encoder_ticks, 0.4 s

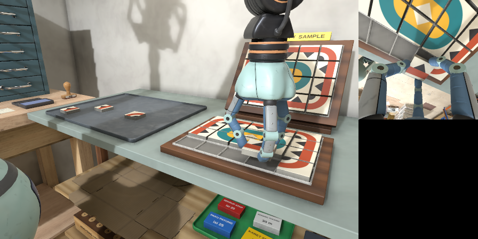R joints 50 32 101 9 43 35, 319 -387 55, 1 0 -100, -1 -100 0, 48, tips 0 -27 145, 30 17 146, -29 17 146. Torso joints 288. Base. Camera -68 -480 229, 78 54 -31, 56 -83 -1
2612,2407,3199,2145,2533,2443,48,0,-27,145,30,17,146,-29,17,146,288,0,0,2048

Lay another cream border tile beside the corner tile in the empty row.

2620,2412,3196,2139,2529,2456,33,0,-15,140,-1,8,132,1,7,132,288,0,0,2048
